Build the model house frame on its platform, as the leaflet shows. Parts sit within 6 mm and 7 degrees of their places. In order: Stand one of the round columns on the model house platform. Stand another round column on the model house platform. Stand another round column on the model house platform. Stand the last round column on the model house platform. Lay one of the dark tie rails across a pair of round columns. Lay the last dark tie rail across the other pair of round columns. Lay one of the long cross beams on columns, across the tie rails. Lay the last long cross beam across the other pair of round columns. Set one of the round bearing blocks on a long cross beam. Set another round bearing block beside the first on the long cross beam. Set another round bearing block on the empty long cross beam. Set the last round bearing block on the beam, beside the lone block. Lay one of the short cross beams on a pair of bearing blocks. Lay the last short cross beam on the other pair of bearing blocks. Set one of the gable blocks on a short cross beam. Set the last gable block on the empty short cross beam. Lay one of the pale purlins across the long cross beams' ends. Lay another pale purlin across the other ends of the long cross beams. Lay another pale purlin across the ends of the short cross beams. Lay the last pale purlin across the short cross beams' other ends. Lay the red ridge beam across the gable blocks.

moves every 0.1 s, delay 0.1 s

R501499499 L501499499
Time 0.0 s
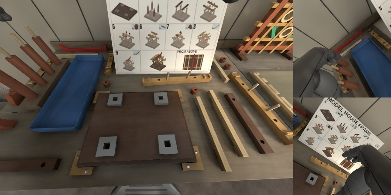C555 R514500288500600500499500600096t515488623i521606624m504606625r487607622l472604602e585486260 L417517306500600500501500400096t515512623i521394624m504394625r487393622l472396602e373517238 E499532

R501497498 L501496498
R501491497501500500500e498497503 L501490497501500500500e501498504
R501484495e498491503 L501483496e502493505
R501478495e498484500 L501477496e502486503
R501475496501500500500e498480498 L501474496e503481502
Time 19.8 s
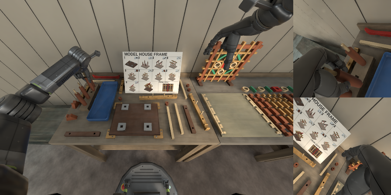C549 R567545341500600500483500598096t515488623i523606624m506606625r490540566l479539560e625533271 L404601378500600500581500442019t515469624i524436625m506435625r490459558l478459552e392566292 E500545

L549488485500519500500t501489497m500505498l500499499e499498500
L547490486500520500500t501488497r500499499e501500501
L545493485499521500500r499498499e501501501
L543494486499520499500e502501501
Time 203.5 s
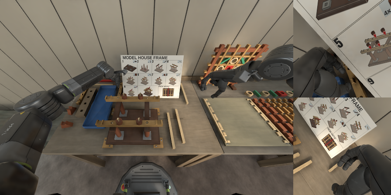C549 R572580330500600499458500591038t515520625i524574625m506573626r490540566l479539559e634546251 L446623392500600499502499400012t515472624i515434625m506457574r490460566l478461560e406570300 E500545

hold
hold
L500505499e500499501
L499512498500499499500
L499517498
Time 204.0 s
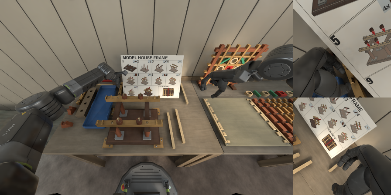C549 R573580330500600500458500591038t515520625i524574625m506573626r490540566l479539559e635546251 L447625392500600500502500400012t515472624i515434625m506457574r490460566l478461560e406571300 E500545

L499517499
L500514499
L499509499
L499503499
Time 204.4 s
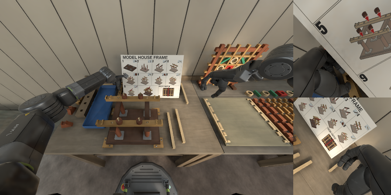C549 R573580330500600500458500591038t515520625i524574625m506573626r490540566l479539559e635546251 L447632392500600500503500400012t515472624i515434625m506457574r490460566l478461560e407573300 E500545

hold
L499500499
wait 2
Lt500494500i500505500
hold
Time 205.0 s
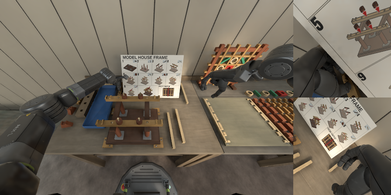C549 R573580330500600500458500591038t515520625i524574625m506573626r490540566l479539559e635546251 L447633392500600500503500400012t515472625i515434625m506457574r490460566l478461560e407574300 E500545

Lt500494500i500505500
Lt500495500i501506500
Lt500500499i501506500
Li501507500
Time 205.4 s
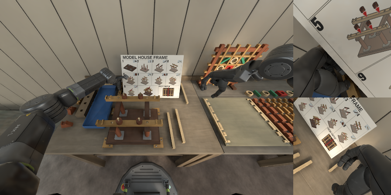C549 R573580330500600500458500591038t515520625i524574625m506573626r490540566l479539559e635546251 L447632392500600500503500400004t515467625i516439626m506457574r490460566l478461560e407574300 E500545

Lt500494498i500506498
Lt501484496i502513495m500500498r500500498l501500498
Lt502476492i503519491m500500497r500500497l501500497
Lt503475490i504522490m500500497r500500497
